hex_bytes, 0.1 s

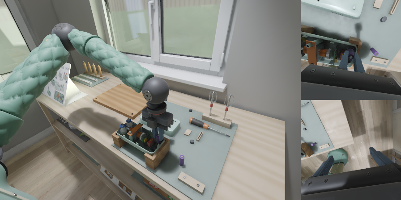R 308 235 127, 0 100 0, 74 0 -67, 110. L 1 442 416, 0 100 -1, 80 -1 -60, 16. Base. Camera 553, -4 54 84, 100 7 0

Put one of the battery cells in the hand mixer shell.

8008008008008008000008077F9812800800800FFB800800800
